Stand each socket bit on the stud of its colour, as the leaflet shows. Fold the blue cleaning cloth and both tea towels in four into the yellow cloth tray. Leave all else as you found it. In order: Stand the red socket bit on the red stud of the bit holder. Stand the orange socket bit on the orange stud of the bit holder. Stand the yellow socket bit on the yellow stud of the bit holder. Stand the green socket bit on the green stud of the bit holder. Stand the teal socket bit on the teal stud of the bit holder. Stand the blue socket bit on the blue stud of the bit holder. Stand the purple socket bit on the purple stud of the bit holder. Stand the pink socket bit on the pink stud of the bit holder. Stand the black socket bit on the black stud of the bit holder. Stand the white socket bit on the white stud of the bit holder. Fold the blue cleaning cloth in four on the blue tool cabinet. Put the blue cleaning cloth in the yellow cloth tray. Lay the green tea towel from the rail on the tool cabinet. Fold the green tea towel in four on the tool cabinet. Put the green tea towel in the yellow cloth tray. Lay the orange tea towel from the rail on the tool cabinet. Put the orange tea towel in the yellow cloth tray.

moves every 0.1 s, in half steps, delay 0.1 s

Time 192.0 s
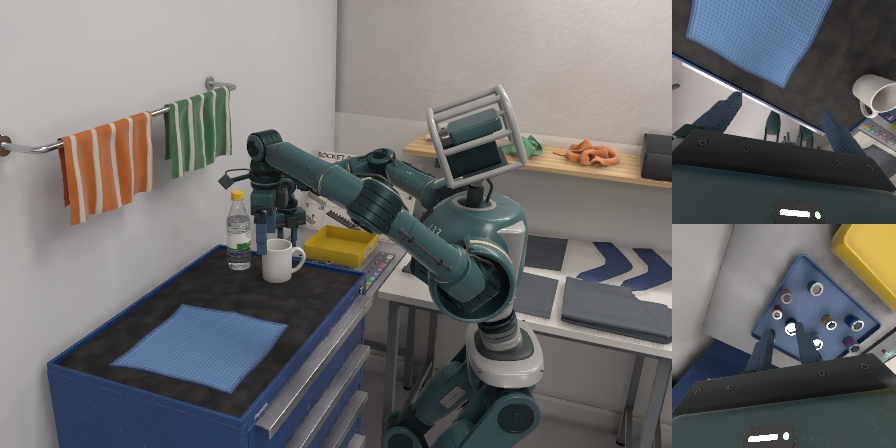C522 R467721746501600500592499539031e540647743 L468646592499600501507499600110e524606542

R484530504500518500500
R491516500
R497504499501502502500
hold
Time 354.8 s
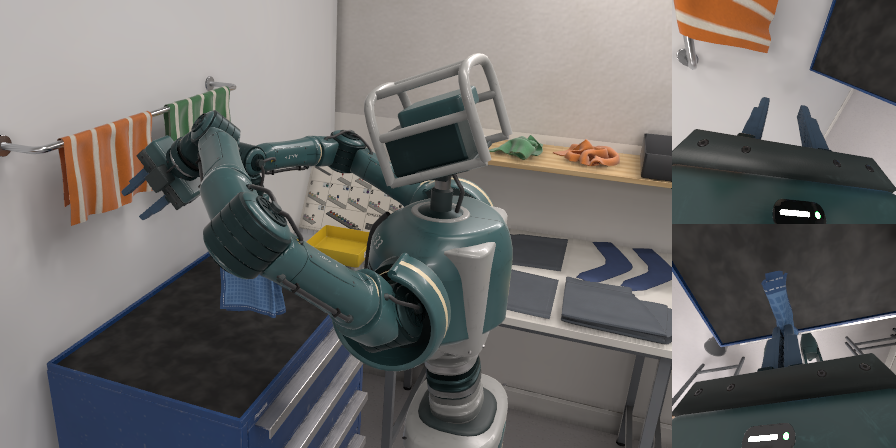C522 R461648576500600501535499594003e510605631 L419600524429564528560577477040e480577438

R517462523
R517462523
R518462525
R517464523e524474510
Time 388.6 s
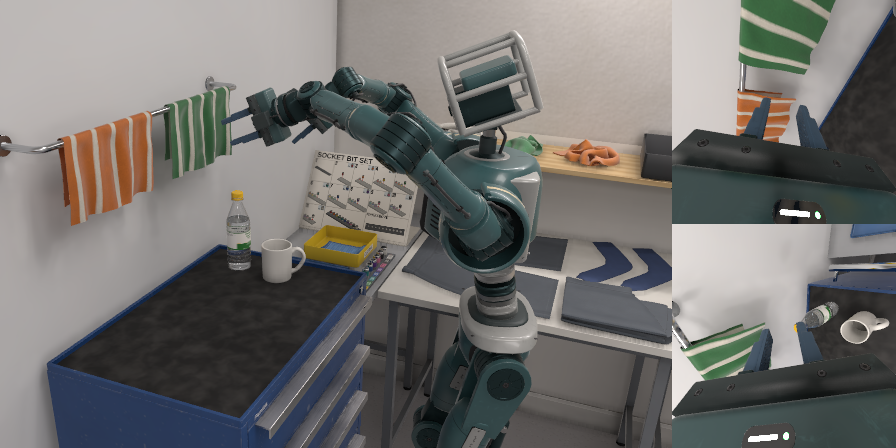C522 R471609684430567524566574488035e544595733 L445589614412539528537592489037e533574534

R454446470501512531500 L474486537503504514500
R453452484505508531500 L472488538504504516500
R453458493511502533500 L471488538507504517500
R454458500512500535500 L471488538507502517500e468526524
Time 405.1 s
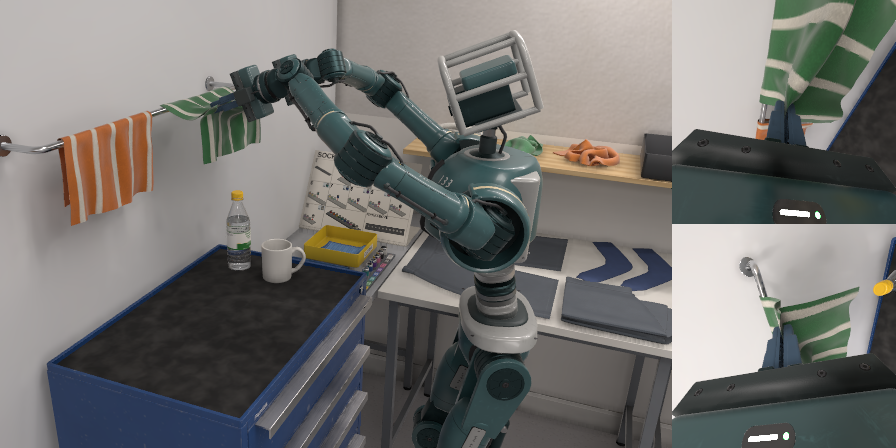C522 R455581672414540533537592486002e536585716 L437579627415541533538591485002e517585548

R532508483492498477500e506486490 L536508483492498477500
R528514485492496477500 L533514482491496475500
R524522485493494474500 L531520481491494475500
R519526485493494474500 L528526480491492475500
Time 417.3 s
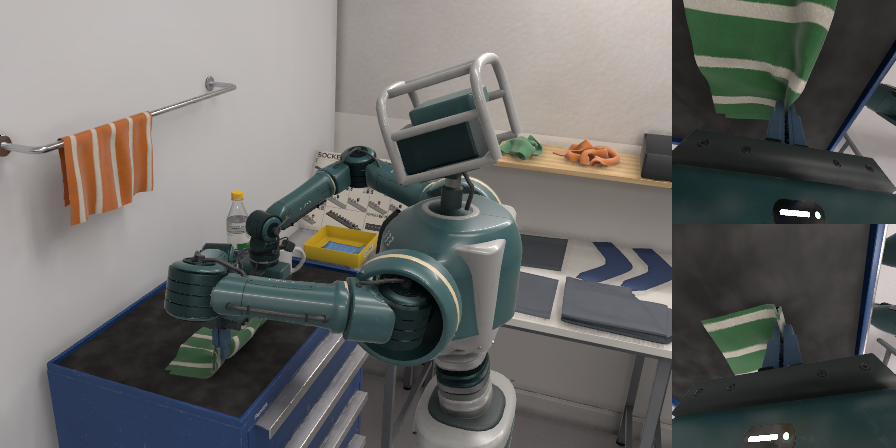C522 R467693593500600500593500463002e519618643 L450692548499600500593501463002e454616476

R530520488 L530520488
R524516489 L523516492
R517512493 L517510493
L509506495
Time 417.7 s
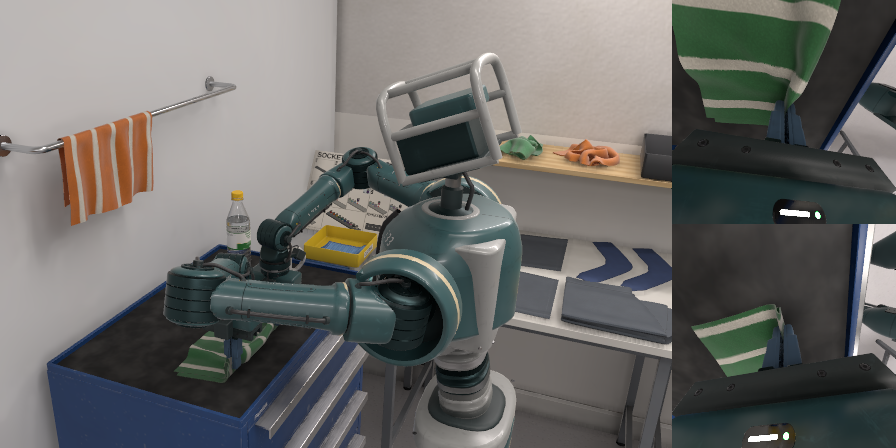C522 R473697590500600500593500463002e520619644 L455696546500600500593500463002e454618475

R502502499
hold
hold
R504500500500500500510 L504498498501500497510
R510500497500500500525 L510498497501500497525
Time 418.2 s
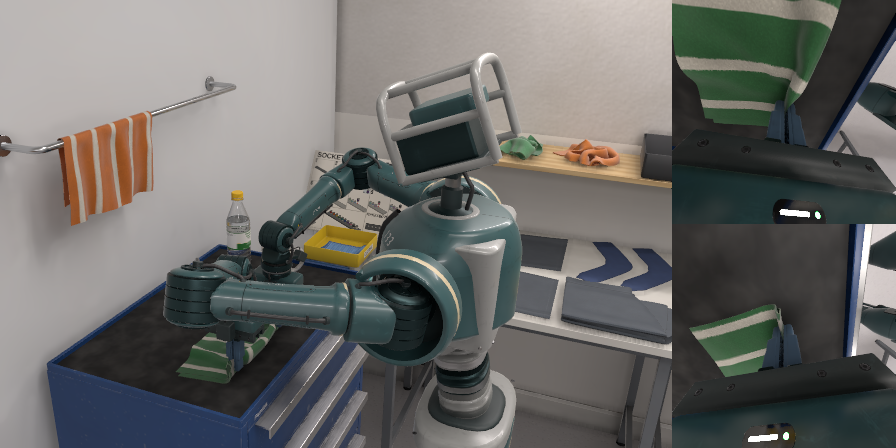C522 R474697590500600500593500463002e520619644 L456696545500600500593500463002e454618474

R515498494 L515498494
R520496491500500500520 L519496492500500500526
R520496491 L520494491
R520494491500500500504 L520494491500500500509
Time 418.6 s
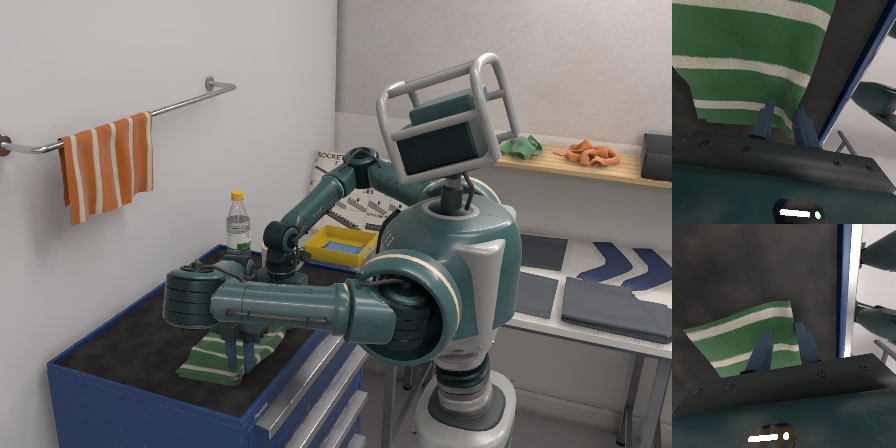C522 R477697589500600500593500463036e521619645 L459696544501600500593499463031e454618473

R519490492 L519490492
R515488494 L515486494
R512484496 L512484496
R506480499 L508482498
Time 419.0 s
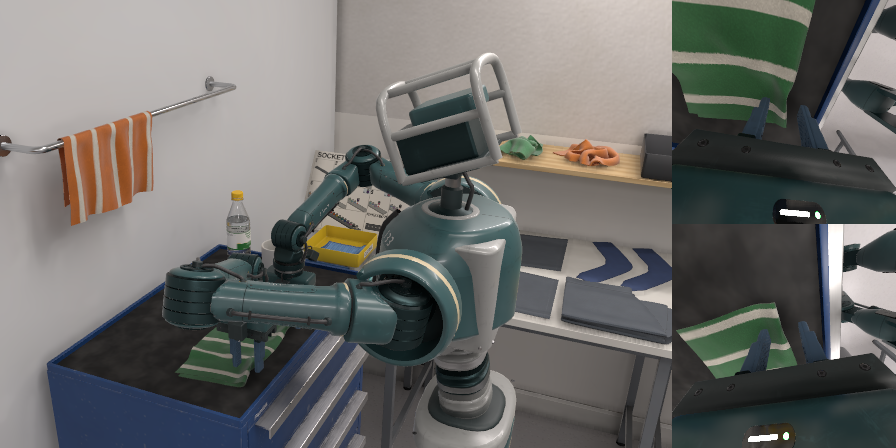C522 R481695587500600500593500463040e522618645 L463693542501600500593500463040e455616471

R504478498 L502478499
R502478499 L500476500
R498478501 L500478500
R498478501 L498480501
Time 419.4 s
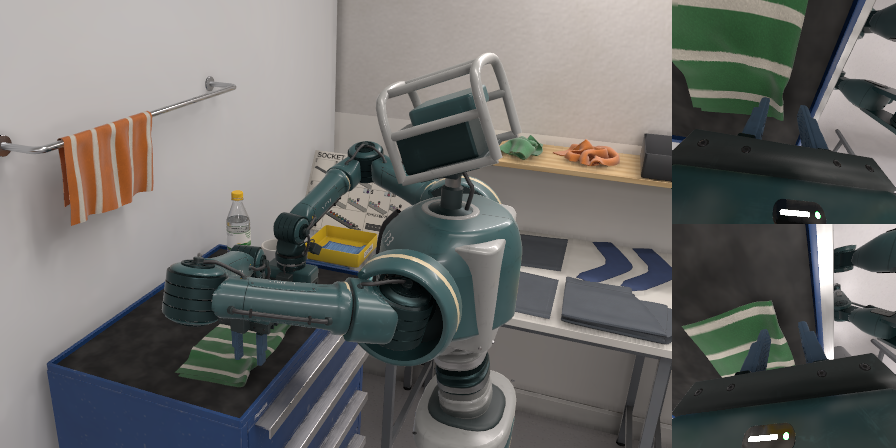C522 R482690587500600500593500463040e523615646 L464689542501600500593499463040e455614470

R500482500 L498482501
R498488501500498500500 L497486499
R494492497500492500500 L493484495501500502500
R488494495500486500500 L484476488500500504500e506482486
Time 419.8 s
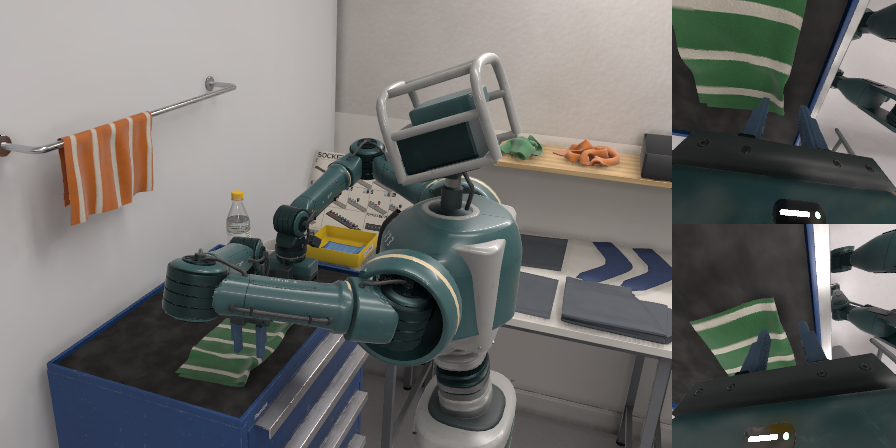C522 R482686587500600500593500463040e524614646 L464685542501600500593499463040e455612469

R482494492500476500500 L473466480501500506500e509476475
R476492490500470500503 L466458475503500505500
R474490489500466500500 L465454473503500505500
R471490488500466500500 L462452472502498508500
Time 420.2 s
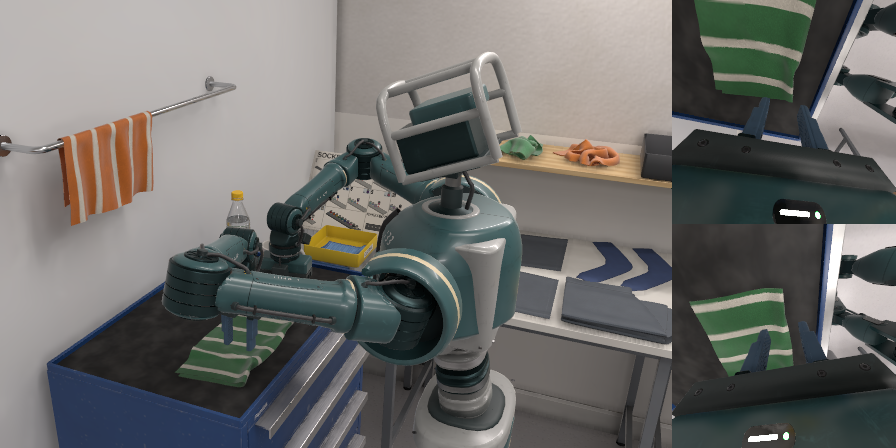C522 R478685585500600500598500479041e521613644 L459678538497600502593503463040e457608464

R474492489500466500500 L462452472502498508500
R475492488500466500500 L463452474504498507500
R475492488500466500500 L466452475504498507500
R474494489500466500500 L466448480502500508500
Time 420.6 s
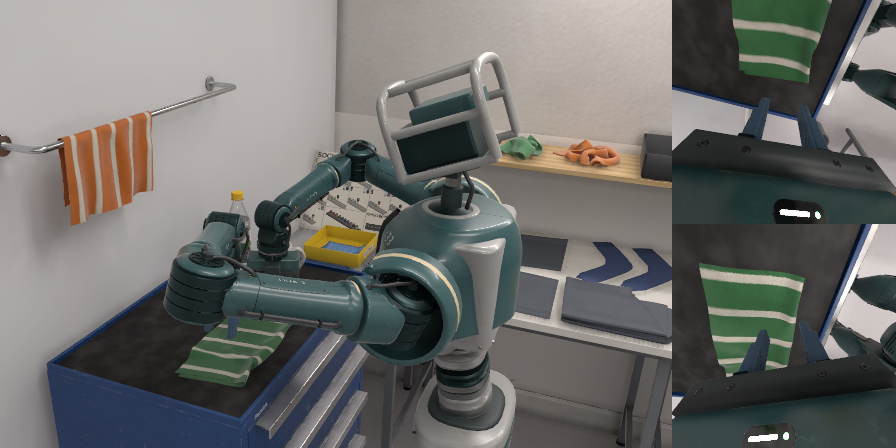C522 R472683583500600500600500506043e518613640 L451667532491600504593510464040e461605455

R476498490498466501503 L467442486503500514500
R481500490498468501500 L467438490506500520500
R483502489501468502500 L469434496510500522500
R482504487501466502500e486498483 L470432498511500524500e519474485
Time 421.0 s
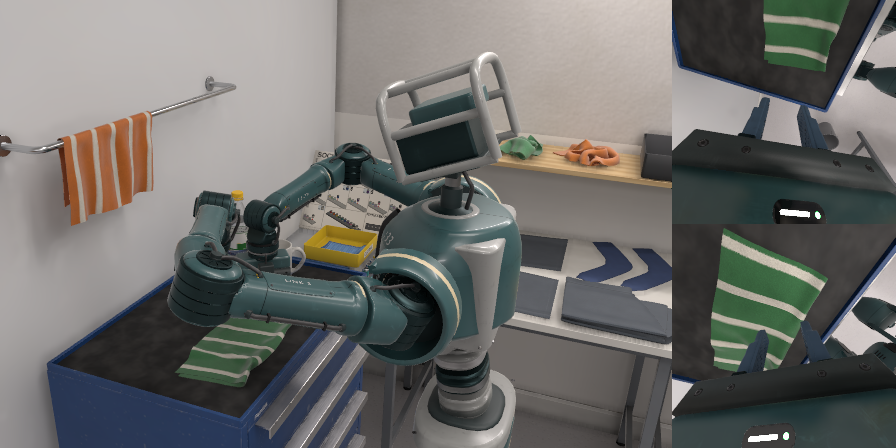C522 R467682581500600499595500532046e514615637 L443654529481598508591520465040e464601450

R483506489500466500500 L470430500509500525500
R484506488500466500500 L471426502509500525500
R484506488500466500500 L471426502509500525500
R484506488500466500503 L471426502509500525500
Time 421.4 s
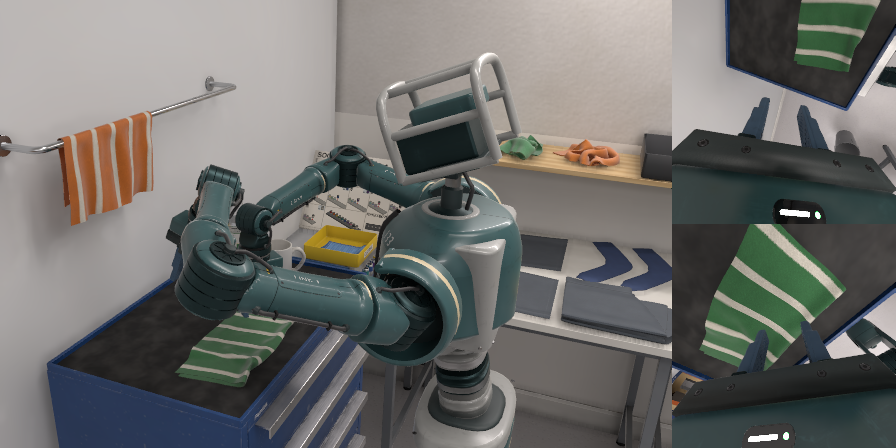C522 R463683578500600500583500555046e511615633 L437638529464592515586539467040e468596447

R483506489498468501500 L471428502509500525500
R483506489498468501500 L471428502509502525500
R484506488501466502500 L471426502511502524500
R484506488501466502500 L473426501511500524500e514482492
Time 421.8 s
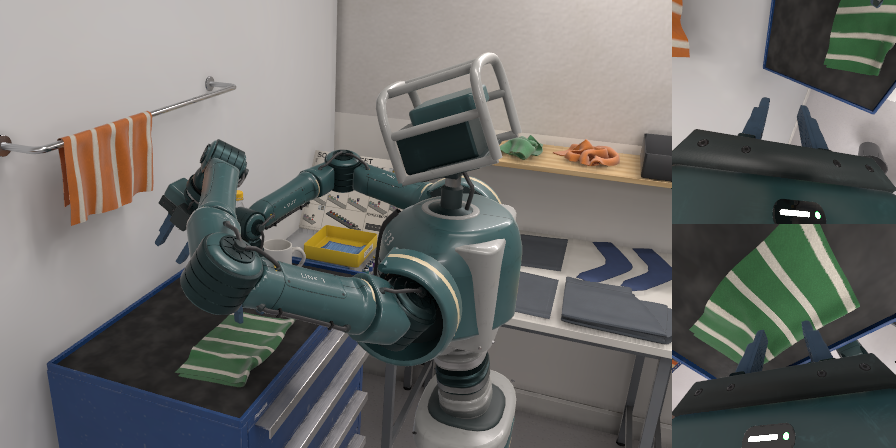C522 R459684575500600499567500575049e509617630 L431622529447582521577557470040e470593445

R484506488500466500500 L473426501509500525500
R485506490500468500500 L473428501508500523500
R488506491500474500500 L478442501508500519500
R490504494500482500500 L485458501505500513500
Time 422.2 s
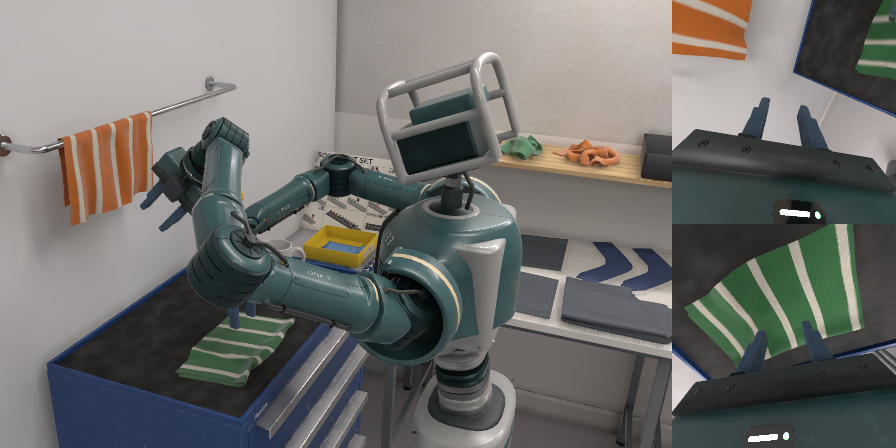C522 R456686573500600500545500589049e506619627 L425606529434570527565572474040e473590444

R495502496500490500500 L491478500502500508500
R499500498 L498494501
hold
hold
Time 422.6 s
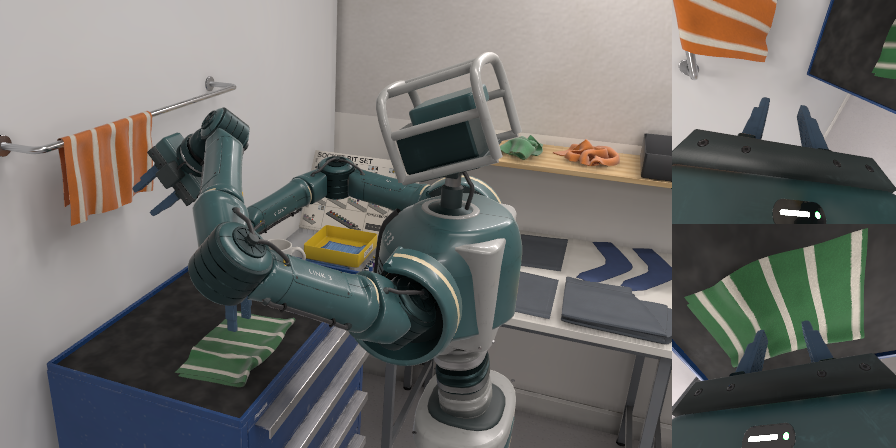C522 R455686572500600500537500593049e505619625 L423600529429565528560576476040e473589444

R500506500
R500512500498498501500
R499518498498496501500 L500500500
R498522496500496500500
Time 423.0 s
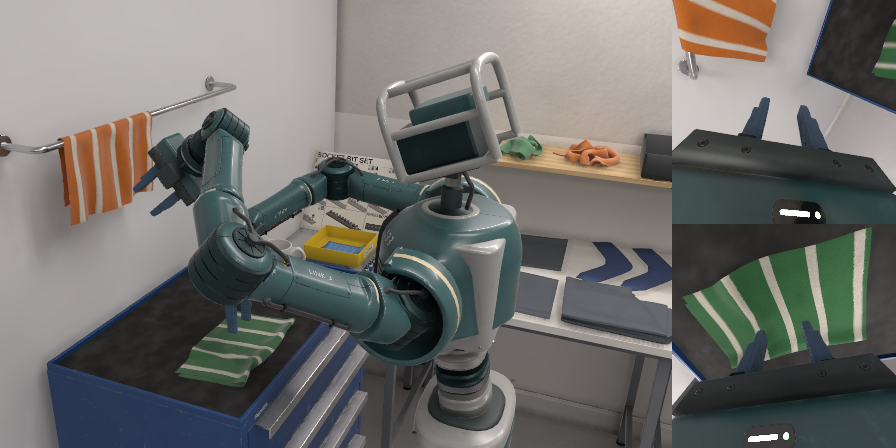C522 R455688572500600500536500593049e505620625 L423600529429565528560576476040e473589444

R500524496500494500500
R500524496500494500500
R501524497500496500500
R499524498
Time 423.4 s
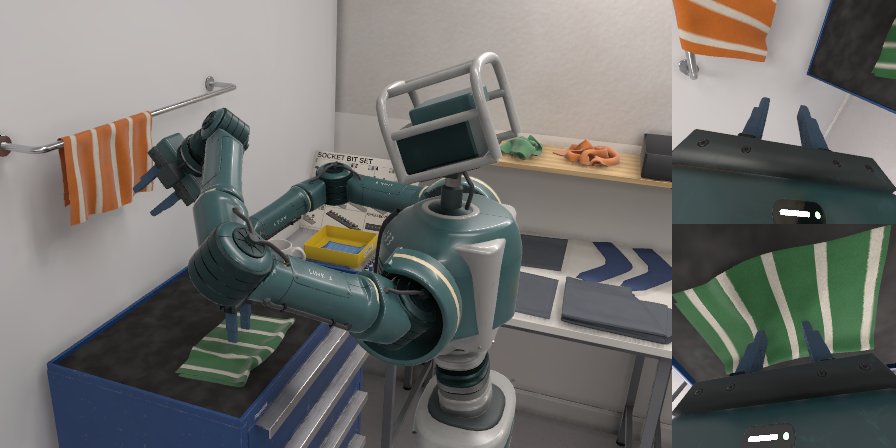C522 R455693571500600500532500595049e505623625 L423600529429565528560576476040e473589444

R499526498500498500500
R499524498
R500520500
R500514500
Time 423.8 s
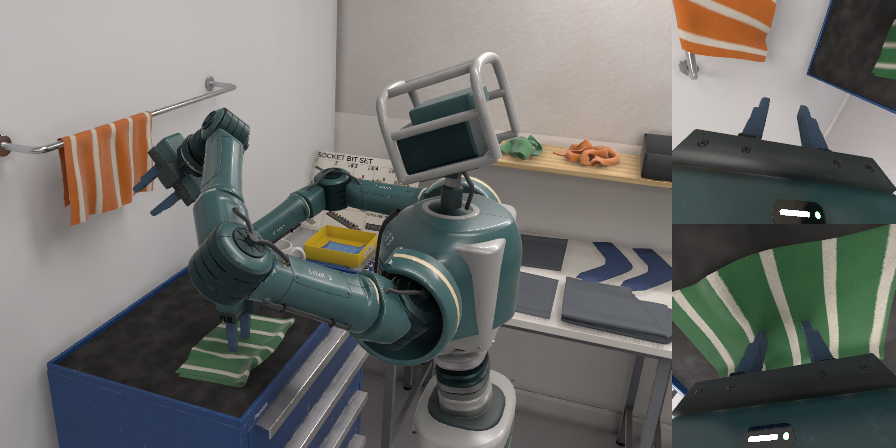C522 R454699571500600500531500595049e504626624 L423600529429565528560576476040e473589444

hold
hold
hold
R500504500500500500490
hold
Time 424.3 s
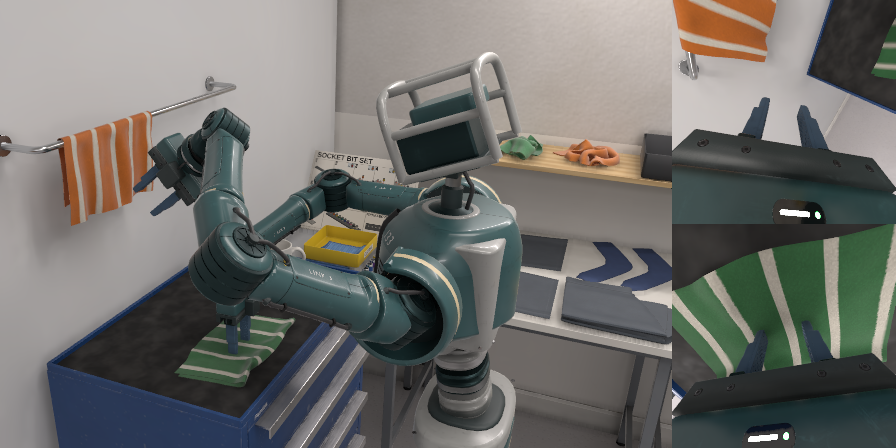C522 R454700571500600500531500595049e504627624 L423600529429565528560576476040e473589444

hold
hold
R500504500500500500490
hold
